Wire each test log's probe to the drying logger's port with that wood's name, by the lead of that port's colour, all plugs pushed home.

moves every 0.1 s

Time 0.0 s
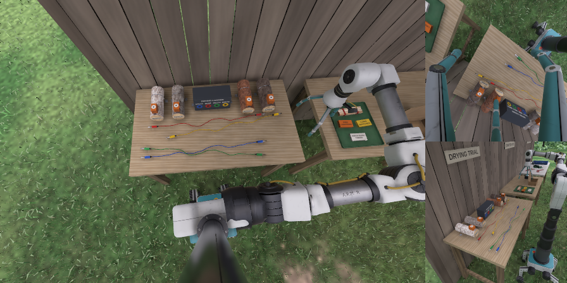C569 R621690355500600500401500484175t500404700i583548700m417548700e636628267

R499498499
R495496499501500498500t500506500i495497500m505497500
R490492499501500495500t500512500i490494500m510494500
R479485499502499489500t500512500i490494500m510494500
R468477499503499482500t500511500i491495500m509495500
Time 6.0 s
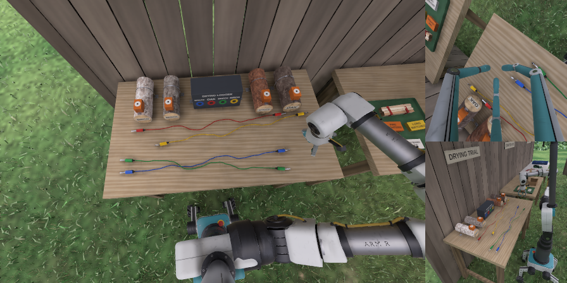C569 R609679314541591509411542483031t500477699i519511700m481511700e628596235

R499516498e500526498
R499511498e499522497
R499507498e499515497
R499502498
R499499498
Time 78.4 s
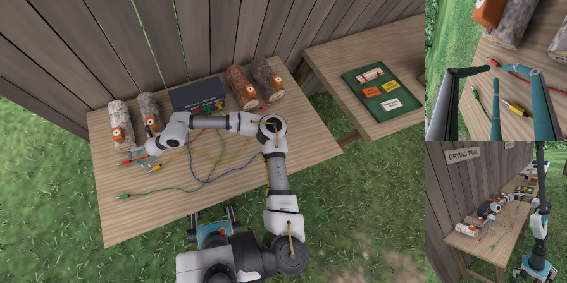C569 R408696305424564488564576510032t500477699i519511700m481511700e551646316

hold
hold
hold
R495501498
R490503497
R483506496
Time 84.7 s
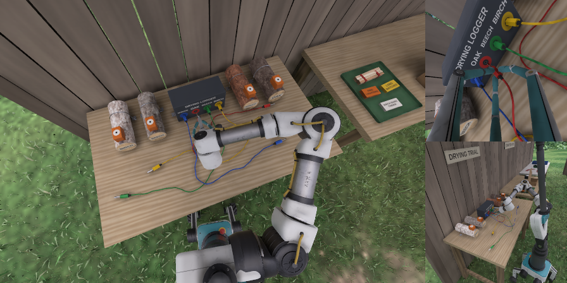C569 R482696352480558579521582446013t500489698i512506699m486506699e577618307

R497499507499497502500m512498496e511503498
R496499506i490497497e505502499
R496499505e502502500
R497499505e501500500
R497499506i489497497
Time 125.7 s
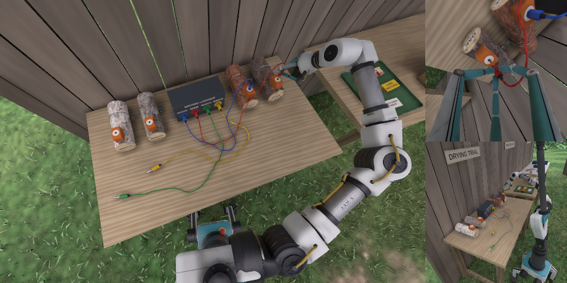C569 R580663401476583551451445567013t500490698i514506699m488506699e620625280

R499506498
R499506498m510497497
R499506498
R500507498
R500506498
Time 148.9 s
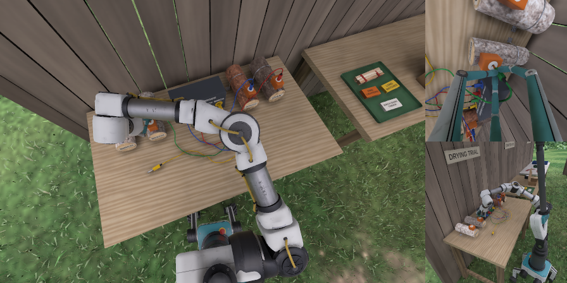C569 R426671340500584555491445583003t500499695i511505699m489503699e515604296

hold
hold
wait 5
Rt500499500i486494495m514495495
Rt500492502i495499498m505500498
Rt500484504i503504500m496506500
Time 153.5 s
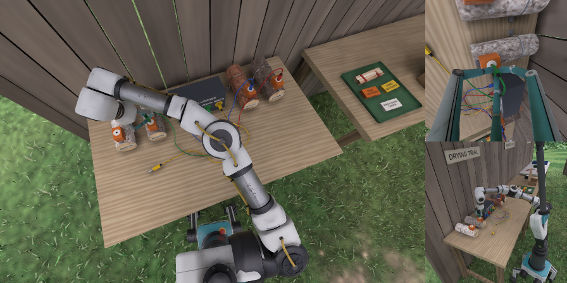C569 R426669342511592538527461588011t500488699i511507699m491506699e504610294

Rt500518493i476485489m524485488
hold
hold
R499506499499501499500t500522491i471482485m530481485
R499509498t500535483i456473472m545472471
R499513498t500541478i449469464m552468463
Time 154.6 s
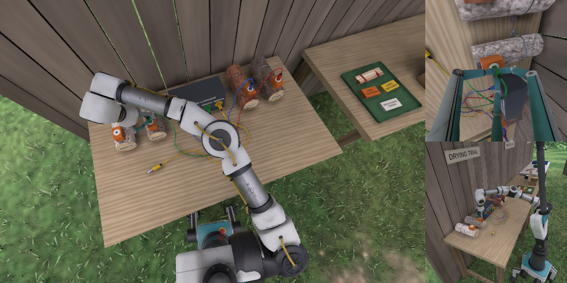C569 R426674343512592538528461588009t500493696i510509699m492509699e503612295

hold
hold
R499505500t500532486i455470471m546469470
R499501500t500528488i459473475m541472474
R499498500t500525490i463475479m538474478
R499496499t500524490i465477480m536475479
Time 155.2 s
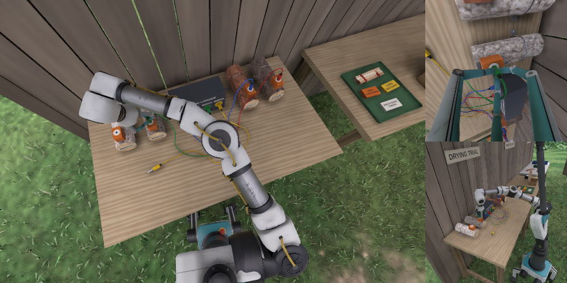C569 R426673342512592537527461588009t500491696i510508699m492508699e503612294

Rt500516494i474483487m526482486
Rt500502500i492494496m507493496
Rt500491502i505501500m493501500
Rt500490502i507503500m491503500
Rt500490502i508503500m491503500
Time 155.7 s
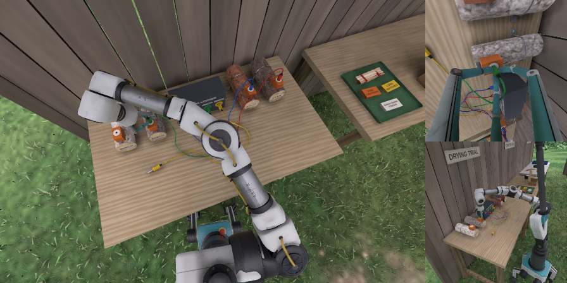C569 R426673342512592537527461588020t500483699i514508699m486508699e504611294

Rt500497501i504502501m495502501
Rm500501500
Rt500499500i501501500m499501500
R500496498
R499491495
R498483490
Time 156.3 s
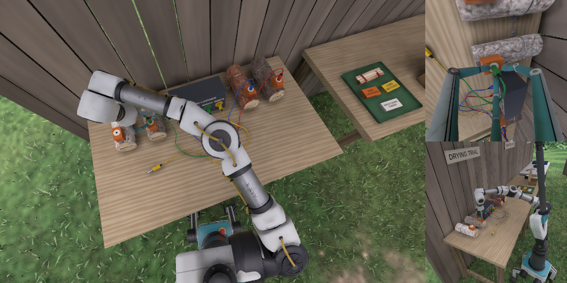C569 R426672341512592537527461588031t500478700i519511699m481511699e504611293

R498477485500501501500
R504474480497504504500
R512476477494507507500
R524481474491511511500
R533487471488514514500
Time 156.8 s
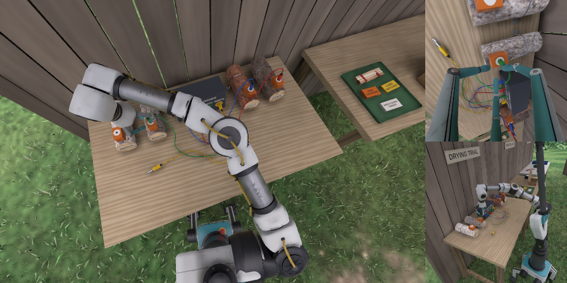C569 R429662333508595531536469588032t500478700i519511699m481511699e511605294

R540491469486516517500
R543495469485517518500
R544499468484517518500
R544503467484517518500e576518522
R541504469485517517500e574520515
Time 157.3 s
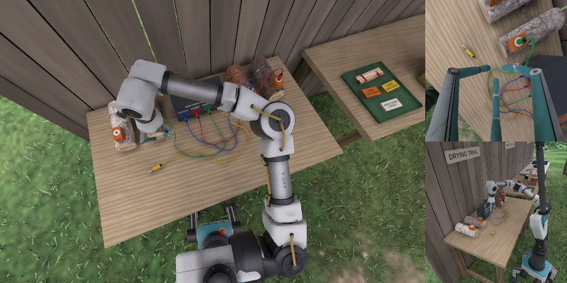C569 R445661318486598511562500579032t500478700i519511699m481511699e543608306

R536505472486515515500
R527504478489511511500
R517503484492508507500
R508501491
R502500495498502501500
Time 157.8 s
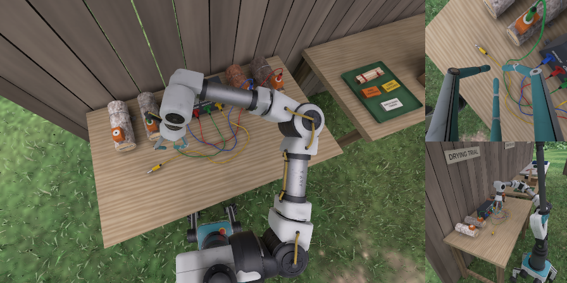C569 R456662308471596500572522565032t500478700i519511699m481511699e562614308

hold
hold
hold
B499500504
B497500515
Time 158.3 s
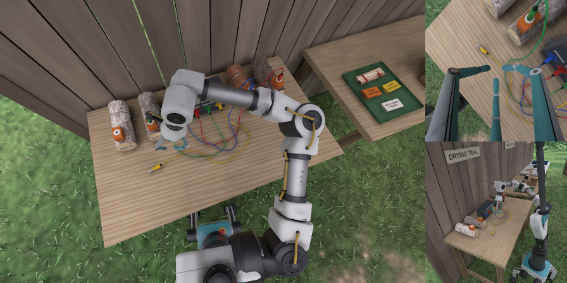C569 R456662308471596499572523565032t500478700i519511699m481511699e563614308

B493499531
B490499546
B487499558
B485499566
B485498569
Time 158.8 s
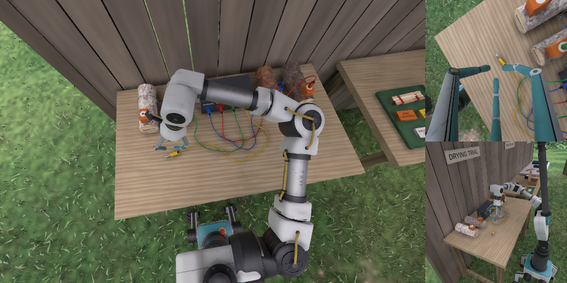C569 R456663308471596499572523565032t500478700i519511699m481511699e566614307

B485498568
B486498563
B488499553
B492499540
B495500524
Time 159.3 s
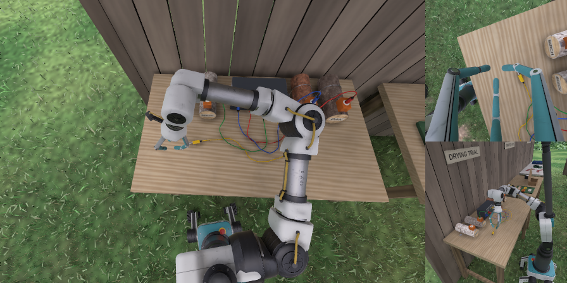C569 R456663308471596499572522565032t500478700i519511699m481511699e565614308

B498500509
hold
hold
hold
hold
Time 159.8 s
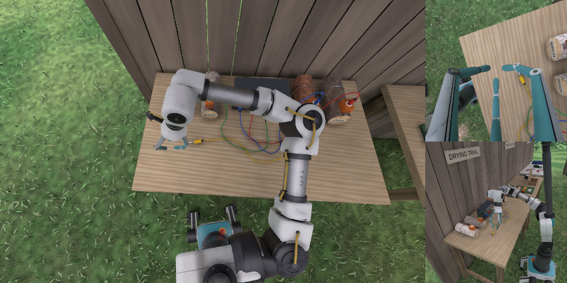C569 R456662308471596499572523565032t500478700i519511699m481511699e563614308

R505500502499502502500
R514502506496505505500
R529505514493509509500
R542509520489512513500
R552514526487515516500
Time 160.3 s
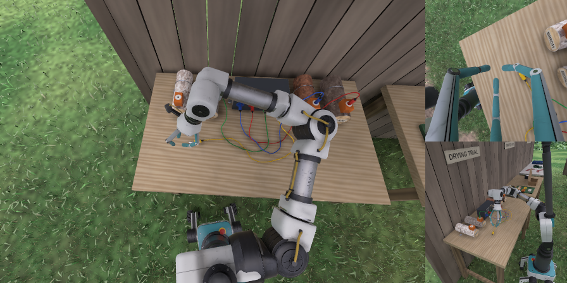C569 R466665313459591494576537554032t500478700i519511699m481511699e577622308

R557520529486517517500e581552479
R559525529486517517500e579552470
R558529528487516517500e573551463
R555532527488515516500e564548460
R550535524489515515500
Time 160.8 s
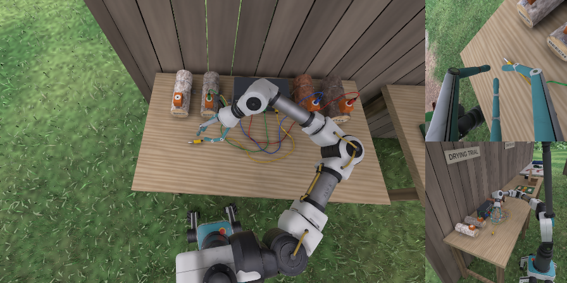C569 R489676326435575490572565524032t500478700i519511699m481511699e609644295

R537538518490512512500
R524539512492510510500
R509539506494507507500
R501538501496505504500
R497530499498503503500
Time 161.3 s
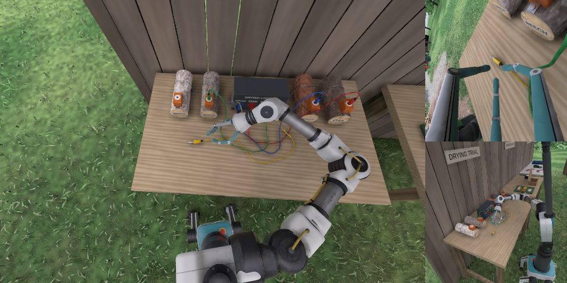C569 R496692331425565492565576508032t500478700i519511699m481511699e621657284

R497521498499502502500
R498510499
hold
hold
hold
R495501499
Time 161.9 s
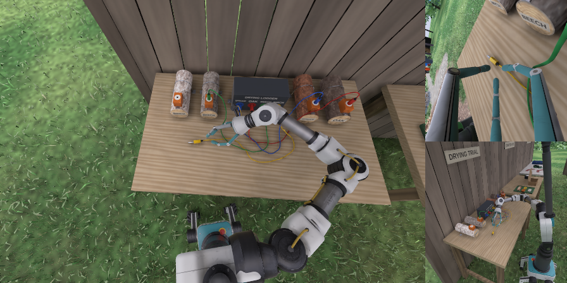C569 R496696331424564492564577507032t500478700i519511699m481511699e622660283

R490503498500499499500
R481506498500498499500e489502512
R474508498500497500500e484503516
R470510498500496500500
R470512498500496500500
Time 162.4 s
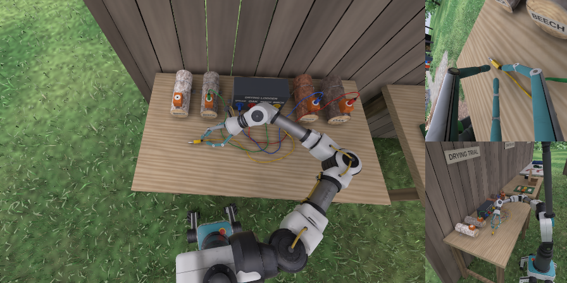C569 R488699330424564490564577508032t500478700i519511699m481511699e617661288

R474513498
R480512498500498500500
R487511498
R491510498
R495509498
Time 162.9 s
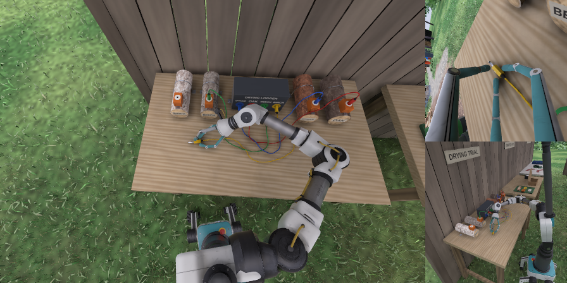C569 R480705330425564487564577510032t500478700i519511699m481511699e611664293

R497506498t500503500i498499500m502499500
R498504498t500505500i497498500m504498500
Rt500505500i497499501
R499504499t500505500i497499501m504499501
Rt500505500i496500501m504500501
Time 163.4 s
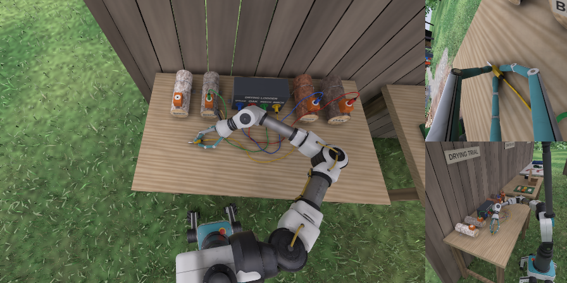C569 R479707330424564487563577510020t500484700i516506699m485506699e610665293

R499504499t500505500i496500501m504500501
Rt500505500i499503500m501503500
Rt500503499i496501499m505501499
Rt500506498i492500498m508499498
hold
Ri493500498
Rt500505498
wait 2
R499499498
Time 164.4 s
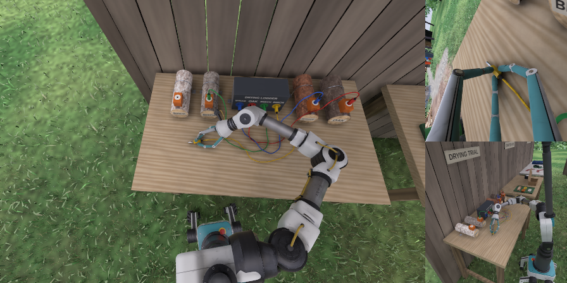C569 R479708330424564487563577510015t500487699i513504699m487504699e610665293

R499495498
R498485499502499498500
R497472501504497496500i493498499
R493457505507493493500t500502499i493497498m508498497
R490446508511490490500t500501500e475461522
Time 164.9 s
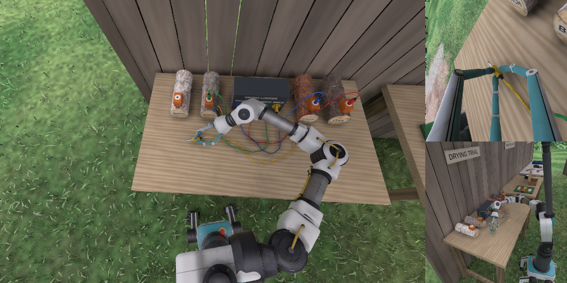C569 R478698331429569487567573518013t500490698i514506699m487505699e608661296

R487437512515486486500e465450526
R485432513518484483500e458444526
R484434514519482482500e451442524
R483440515520482482500
R483451516520482482500i492498498
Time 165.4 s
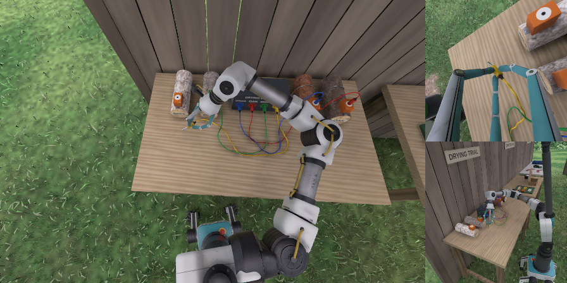C569 R474672338451587493572545552014t500489699i514505699m487505699e589636306

R483462516520482482500
R482474517520482482500
R482481518520483482500
R481484518520483482500
R481485518520482482500m508499498
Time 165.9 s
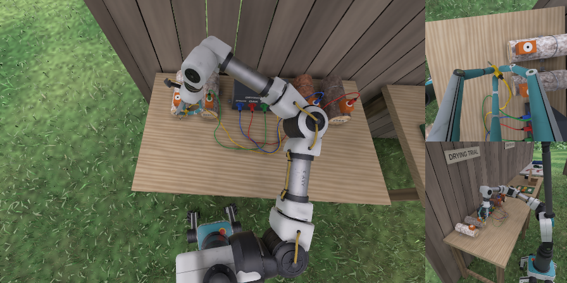C569 R468662347475596511561507579014t500489699i513506699m487505699e567618309

R481485518520482482500
R482487518520482482500
R483486517520482482500i492497497
R483487517520482482500
R484490518519483483500
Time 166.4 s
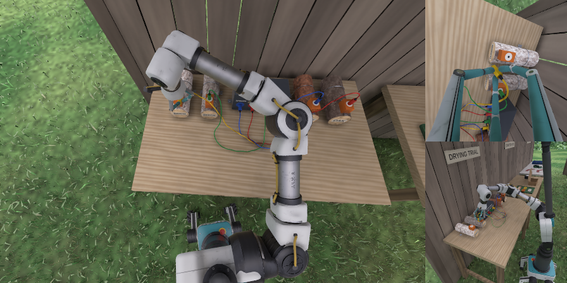C569 R462656357495593535533468589014t500489699i513506699m486505700e550607306

R485494520518485485500t500501500i493497498m509499497
R488500522515487488500
R491506523512489490500
R494510523510491491500i493498498
R495511522509493493500
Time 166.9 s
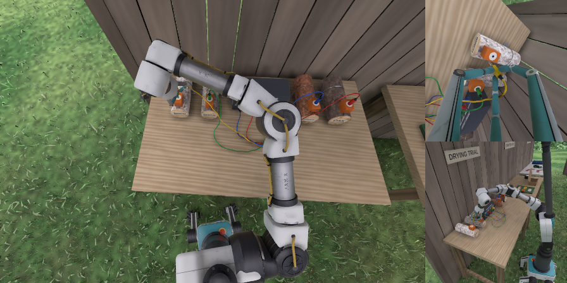C569 R459657369503585553510447584014t500489699i513506699m487505699e542605304

R496509516506495495500t500504499m508498498
R497506511504497497500
R498503505502498498500
Ri492497498
R499499499
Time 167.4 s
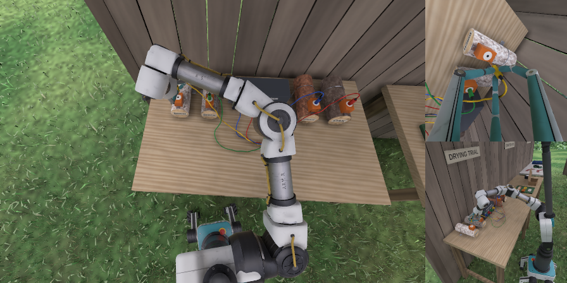C569 R458660374504582558504442582013t500490699i513506699m486505700e540606304

Rt500503499
hold
R499499499t500504499i491496497m511496497
R497501499500501499500t500505498i490495496m512496496
R495504500500502498500i489495496
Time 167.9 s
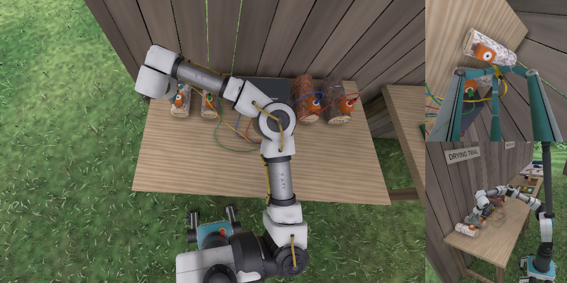C569 R458660374505582557504442582012t500491698i513506699m486505700e539606304

R493506500499502497500t500505498m512496496
R492507500499502497500
R493507500499502497500
R494508500499502498500
R496507499
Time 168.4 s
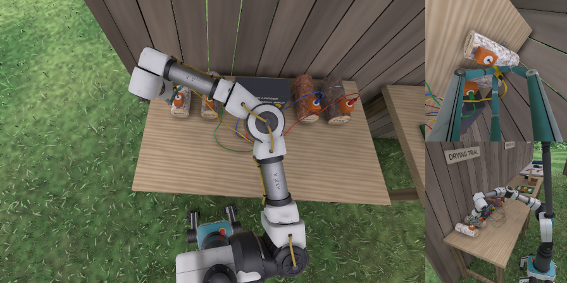C569 R456664374510582556505444583012t500491698i513506699m486505700e533608304

R498507499
R499506499
R500506499
R499507498
R499508498
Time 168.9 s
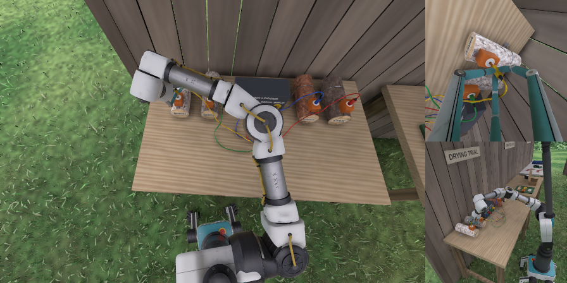C569 R455667374510583556505444583012t500492698i513506699m486505700e533609305

R499508497
R499507498
R499506498
hold
hold
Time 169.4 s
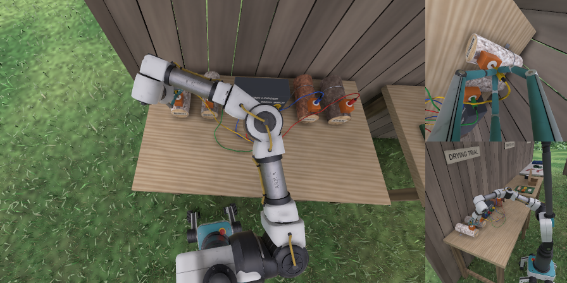C569 R455670374510582556505444582006t500495697i511505698m489503699e533610305

hold
hold
hold
hold
hold
hold
R499499499
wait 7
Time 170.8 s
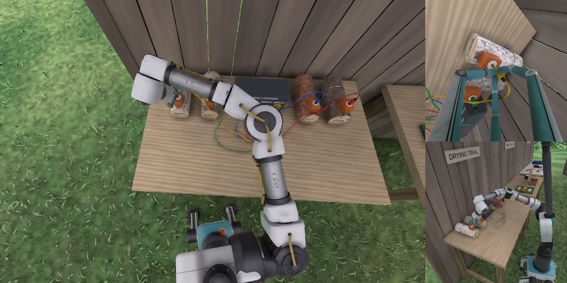C569 R455669374510582556505444583006t500495697i511505698m488503699e533610305

hold
Ri495498498m506499498
Ri499500500m501500500
Rt500499500i501500500m499500500
Rt500498500i502501500m499501500
Rt500497500m498502500
Rt500497500i503502500m498502500
Rt500491501i505504500m495505500
Rt500490502i503503501m495507501
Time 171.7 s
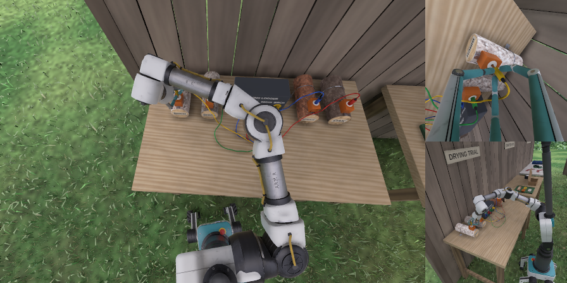C569 R455670374510583556505444583019t500487697i516508698m483506699e533610305

Rt500492502i502503501
Rt500496502m499503501
R500498500498501501500t500498501m501500500
R500495503493504503500t500498500
R501493506489506505500i501500500
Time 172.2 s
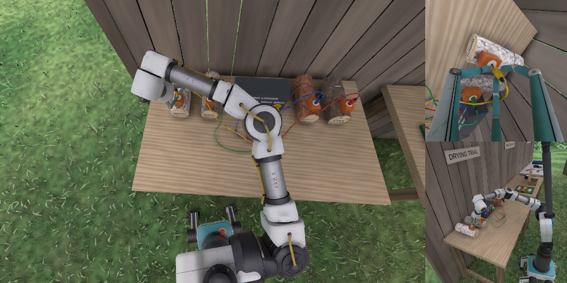C569 R455669374510585551508448585026t500480699i517510699m482510699e532611305

R500491507486508506500
R501492506487507505500
R500494503
R500497500497502502500
R500498499
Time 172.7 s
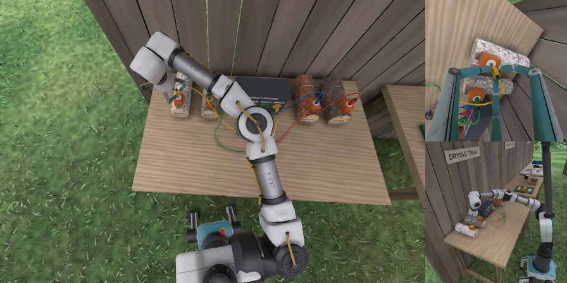C569 R456667376508592538517461590026t500480699i517510699m483509699e528614305

R500498499500500500500
R500499499m499501500
hold
hold
hold
R501498499500502501500m499502501
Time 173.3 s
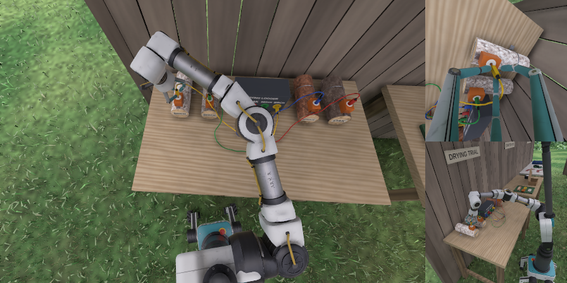C569 R456667376508592538517461590026t500480699i517510699m483509699e528614305

R502497500500504501500t500502500i498499500m501500500
Rt500504500i496498500m504498500
Rt500504500
Rt500504500i496498500m504498500
Rt500504500i496498500m504498500
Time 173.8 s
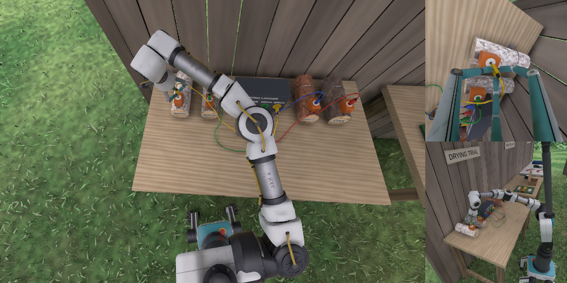C569 R457667376508592538521461590017t500484699i513507699m488507699e528614305

Rt500504500i496498500
Rt500501500i499500500m501500500
Rt500508497i490494496m510495496
Rt500515494i481489492m519489492
Rt500520492i475485488m525486488
Rm524486489
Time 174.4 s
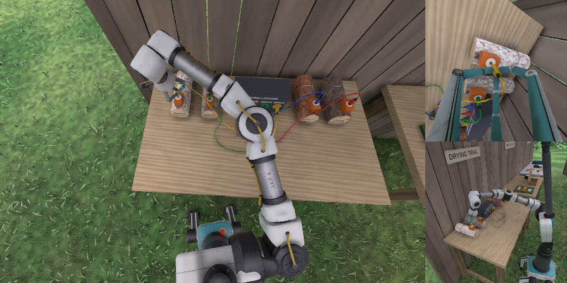C569 R456667376508592538521461590011t500488698i511506699m490506699e528614305

R498499498i476486489
R497500497
R497503497
R498505498
R498507498
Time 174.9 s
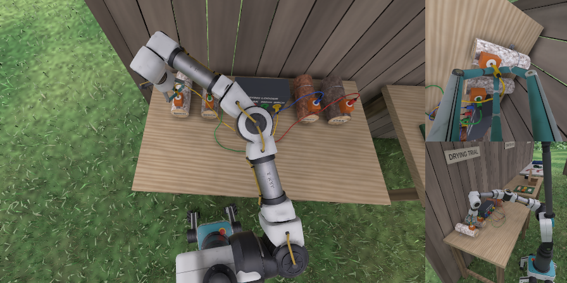C569 R456667376508592538521461590010t500489698i510507699m491506699e527614305

R499508499
R499507499
hold
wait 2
R499502499
R499505498500501500500t500528488i463478479m536478479
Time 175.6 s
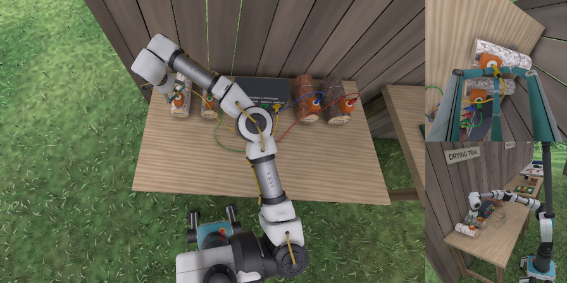C569 R456669376508592538521461590010t500489698i510507699m491506699e527615306

R499509498t500540479i449470465m550470465
R499512498t500541479i448469464m551469464
R499514499i448468463
R499516499m551468463
R499516499
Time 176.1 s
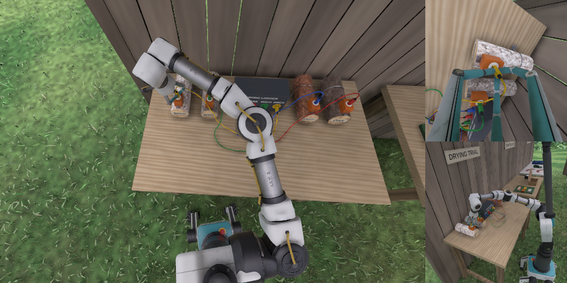C569 R456673376509592538521461589009t500492696i510508699m491508699e528616307

R499511498
hold
hold
R499506500t500535483i451469467m548469467
R499502500t500529487i457472474m542472474
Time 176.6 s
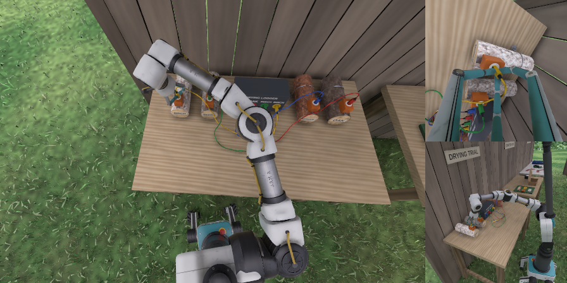C569 R455673376509592539522460589009t500492696i510509699m492508699e528616308

R499499500t500525489i462475478m537475478
R499498500t500524491i464476480m535477480
R499498499t500516494i473482486m526482486
Rt500502500i492493496m507494496
Rt500491502i505502500m494502500
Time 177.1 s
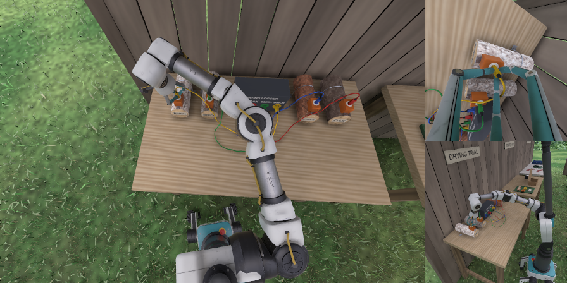C569 R456672375509592538521461590012t500489698i511507699m490507699e528616306

Rt500490502i507503500m492503500
Rt500490502i508503500m491504501
Rt500496501i504502501m493503501
R500498499t500501500i501500500
R500498499t500499500i501501500m495503501
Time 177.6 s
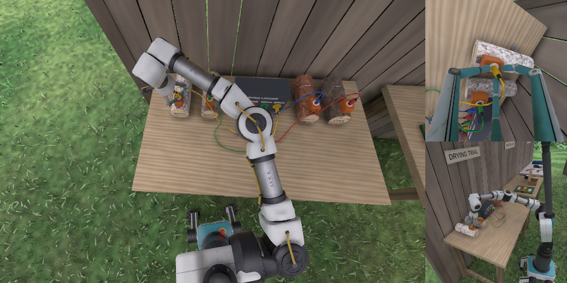C569 R456672375509592538521461590029t500479700i518510699m481510699e528616306

R499495497
R498490493
R497481487
R498473480m500501500
R500467469
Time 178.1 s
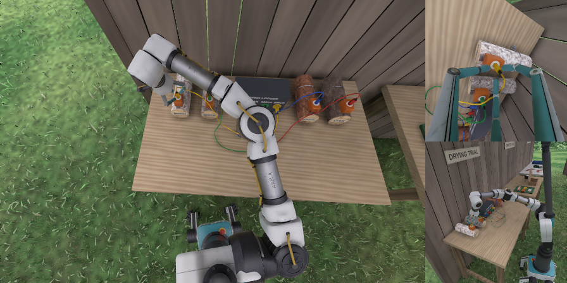C569 R455665371509592538522461589034t500478700i519511699m478513700e529613305

R504465459m502499499
R508465447m502498499
R512466440m502498500
R514468438
R514471442m501500500
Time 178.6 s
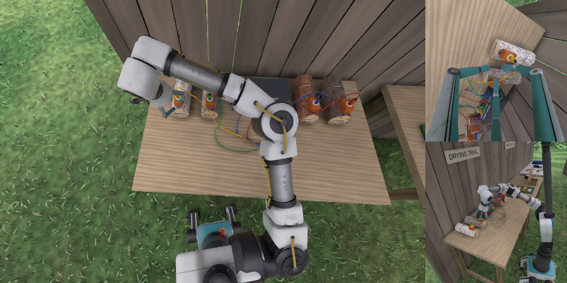C569 R460650347508592539521460589032t500477700i519511699m480511700e538602302

R510478454
R507485468e508484491
R503492483
hold
hold
